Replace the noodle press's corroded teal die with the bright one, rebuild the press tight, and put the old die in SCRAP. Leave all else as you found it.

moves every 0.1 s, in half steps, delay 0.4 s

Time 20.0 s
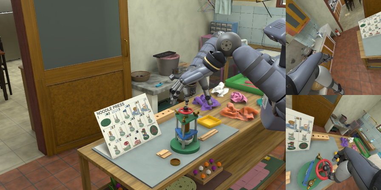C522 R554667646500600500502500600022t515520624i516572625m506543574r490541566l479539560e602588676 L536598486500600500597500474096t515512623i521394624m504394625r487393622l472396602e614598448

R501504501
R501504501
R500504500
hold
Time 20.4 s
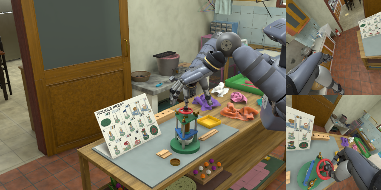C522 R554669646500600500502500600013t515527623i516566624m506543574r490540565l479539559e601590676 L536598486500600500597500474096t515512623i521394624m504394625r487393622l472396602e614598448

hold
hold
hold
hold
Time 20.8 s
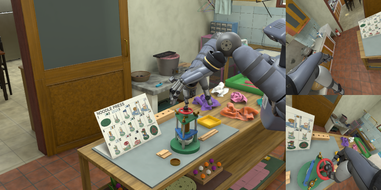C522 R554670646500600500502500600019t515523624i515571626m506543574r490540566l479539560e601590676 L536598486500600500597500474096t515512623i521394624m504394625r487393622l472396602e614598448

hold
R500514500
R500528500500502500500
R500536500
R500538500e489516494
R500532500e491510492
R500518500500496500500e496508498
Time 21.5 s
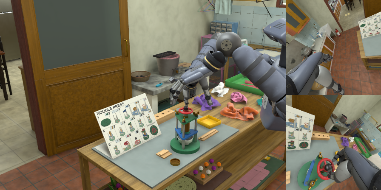C522 R554671646500600500502500600019t515523624i515571626m506543574r490540566l479539560e601591676 L536598486500600500597500474096t515512623i521394624m504394625r487393622l472396602e614598448

R500508500500478500500e505500509
R501504501500456500500e516492518
R501502501500446500500t499498501i499501500
R501500501500446500500t499497501
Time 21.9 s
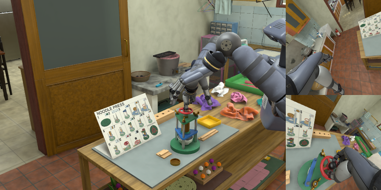C522 R554679646500600500503500600018t515524624i515570626m506543574r490540566l479539560e598594675 L536598486500600500597500474096t515512623i521394624m504394625r487393622l472396602e614598448

R500500500500446500500
R501500499500446500500t498496501
R501498499499446501500i500502500e533508543
R500498500499444501500t494494501
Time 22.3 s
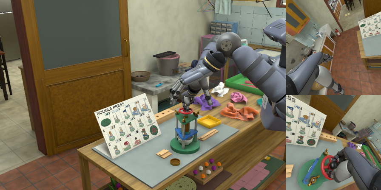C522 R554680646500600500476500597016t516525624i515569625m506543574r490540566l479539560e601593678 L536598486500600500597500474096t515512623i521394624m504394625r487393622l472396602e614598448

R500498500500440500500
R501498499500438500500t493493500e548522551
R501500499500438500500t493493500
R501500501500444500500i500502500
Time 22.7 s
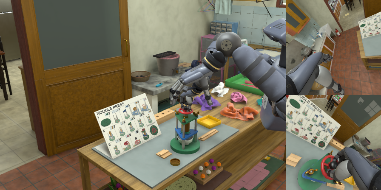C522 R554679646500600500439500579015t519527624i514570625m506543574r490540566l479539560e608593686 L536598486500600500597500474096t515512623i521394624m504394625r487393622l472396602e614598448

R503498503499466501500t496492500
Ri500503500
R503500500t497492501
Rt498492501
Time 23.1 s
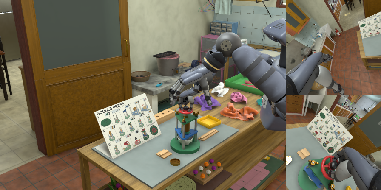C522 R553679646500600500410500543016t514526624i515569625m506543574r490540566l479539560e617597696 L536598486500600500597500474096t515512623i521394624m504394625r487393622l472396602e614598448

hold
Rt499492501i499504501
R503500500500494497500
R503500500500462497500t499491501
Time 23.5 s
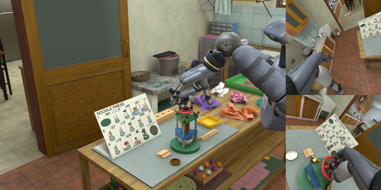C522 R553679646499600500404499529017t513525624i515569625m506543574r490540566l479539560e621598699 L536598486500600500597500474096t515512623i521394624m504394625r487393622l472396602e614598448

R504500502499428499500t500491501
R504498502500422500500t500490501i499505501e544496522
R503498503500436500500t501490501i500505501e524478506
R503500500499446499500t500489501
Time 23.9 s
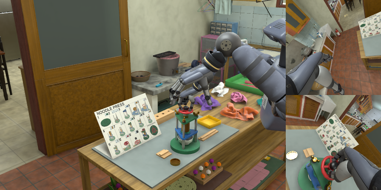C522 R553679646500600500404500527017t513525624i515569625m506543574r490540566l479539560e621598700 L536598486500600500597500474096t515512623i521394624m504394625r487393622l472396602e614598448

R501500501499450499500
R501500501500450500500e509520510
R501498501500448500500t500488501e509560522
R501498501499446499500e507572523
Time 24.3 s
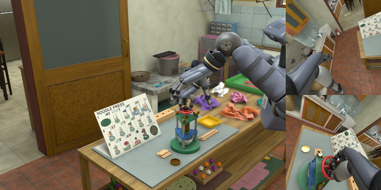C522 R554679646500600501403500475016t515525624i515570626m506543574r490540566l479539560e629596704 L536598487500600500597500474096t515512623i521394624m504394625r487393622l472396602e614598448

R501498501499446499500t500488501e502572517
R503498500500444500500i498506500e491574508
R503498500500428500500e476578497
R503500503501410499500i499507500e456568483
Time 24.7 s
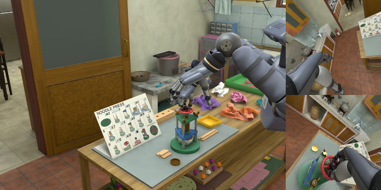C522 R553679646500600501420500440017t515525624i515569626m506543574r490540566l479539560e631601706 L536598486500600500597500474096t515512623i521394624m504394625r487393622l472396602e614598448

R503500503500398500500t499488501i499507501
R501500501500392500500t499487501
R500500500500388500500i499508501e416504441
R501500501501386499500
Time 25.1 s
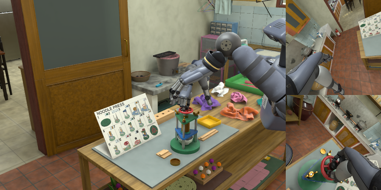C522 R553679646500600500456500410017t515524624i515569625m506543574r490540566l479539560e629617708 L536598486500600500597500474096t515512623i521394624m504394625r487393622l472396602e614598448

R500500503503386500500t499487500e425484430
R500498503501388501500i499509501
R499498501501388501500t499487500e444480434
R499498501503388500500e454450436
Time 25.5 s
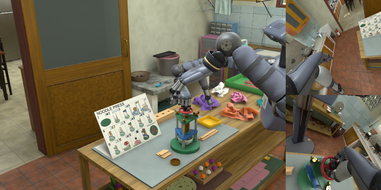C522 R554678646500600499534499406017t515524624i515569625m506543574r490540566l479539560e613624698 L536598486500600500597500474096t515512623i521394624m504394625r487393622l472396602e614598448

R499498501503422500500t498486501i499510501
R499500501503468500500e488478481
hold
Rt498494501i499503501
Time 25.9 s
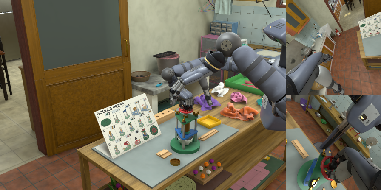C522 R554678646500600499594500465017t516524624i515569625m506543574r490540566l479539560e599621684 L536598486500600500597500474096t515512623i521394624m504394625r487393622l472396602e614598448

Rt499503500i500496499m500500498r500500499l500500499
R499494501501512501500t500508499i501491498m500500497r500500497l501500497
R500484500501530501500t500506499i501493498m500500497
R500478500500554500500t500503500i500497500m500500497r500500497l501501497
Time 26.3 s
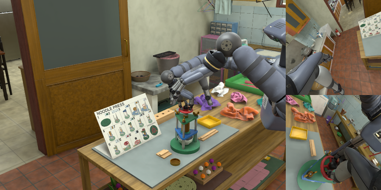C522 R554678646501600500600499500018t516524624i515569625m506543574r490540566l479539560e595615678 L536598486500600500597500474096t515512623i521394624m504394625r487393622l472396602e614598448

R501480501500576500500m500500497r500500497l500500498e526496536
R501488501500592500500t500497501i499502501r500501498l500501498e542496551
R501494501500604500500m501500500r500501500l500500501e552500561
R501500501499608501500i500501500m500500502r500500502
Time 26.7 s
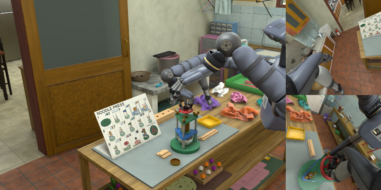C522 R554676646500600500599500489013t515527624i516566625m506543572r490540564l479539557e596614679 L536598486500600500597500474096t515512623i521394624m504394625r487393622l472396602e614598448

R501500501499608501500t500501500i500501500m500500505r500499505l500499504e578496570
R501500501499608501500t500499500i500503500r500499503
R501500501499608501500m500500502e584480556
R500500500499606501500m500500501r499500501l500500501
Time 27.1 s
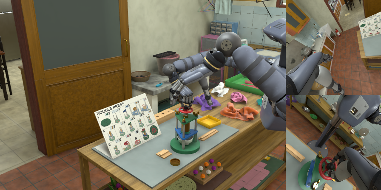C522 R554673646500600501570500429015t515525624i515567626m506543569r490541561l479540555e604614689 L536598486500600500597500474096t515512623i521394624m504394625r487393622l472396602e614598448

R501498499500600500500e562464528
R501500499501586501500e546448513
R501500499500570503500
R501500499499560501500e519446494
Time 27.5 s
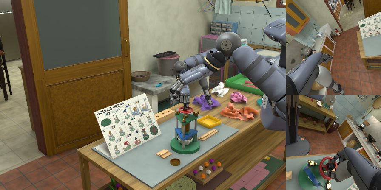C522 R554674647500600500495500400017t515524625i515570626m506543573r491540565l479539559e621612703 L536598487500600500597500474096t515512623i521394624m504394625r487393622l472396602e614598448

R501500499500554500500
R500498500500554500500e502460487
R501500499499554499500e500492497
R500500500499554499500e496520504
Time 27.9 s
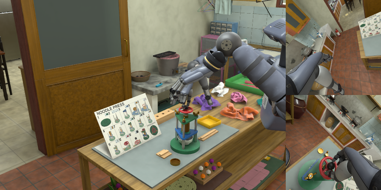C522 R554674646500600501435500424018t515524625i515570626m506543574r490540566l478539560e632602707 L536598486500600500597500474096t515512623i521394624m504394625r487393622l472396602e614598448

R499500501500556500500e494530508
R499500501501564501500e483542505
R497500500500584500500e462550496
R497500500500600500500
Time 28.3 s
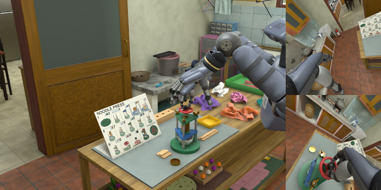C522 R554674646500600500410500456018t515524625i515570626m506543574r490540566l478539560e632595705 L536598486500600500597500474096t515512623i521394624m504394625r487393622l472396602e614598448

R499500499500606500500
R500500497500608500500
R500500497501610499500e412484425
R500500500501610499500
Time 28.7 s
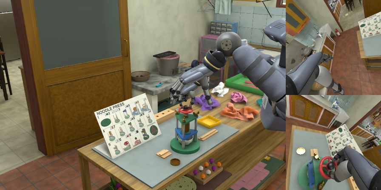C522 R554674646501600500400501507018t515524625i515570626m506543574r490540566l478539560e628603705 L536598487500600500597500474096t515512623i521394624m504394625r487393622l472396602e614598448

R500504500501610499500e432498429
R500510500500608497500e442498431
R500516500500608497500
R500520500501592499500
